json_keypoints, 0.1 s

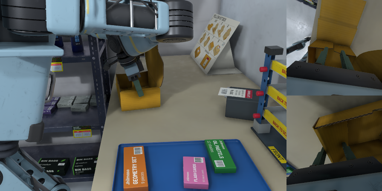R 429 -17 72, 27 -9 -96, 41 91 3, 51. L 518 172 86, 0 0 -100, 91 -41 0, 40. Base. Camera -72 -806 454, 50 77 -40, 82 -56 -5
{"right": {"points": [397.0, -6.7, 187.5, 414.8, -49.1, 71.1, 443.9, 15.2, 73.6]}, "left": {"points": [517.9, 172.3, 205.6, 545.8, 160.2, 85.8, 491.1, 184.7, 85.5]}, "base": [0.0, 0.0, 0.000]}

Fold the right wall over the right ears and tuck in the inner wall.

{"right": {"points": [394.1, -4.5, 161.8, 416.9, -47.4, 48.2, 441.5, 5.8, 48.2]}, "left": {"points": [518.0, 172.5, 195.6, 543.4, 161.4, 75.3, 490.3, 185.3, 75.9]}, "base": [0.1, 0.0, 0.000]}
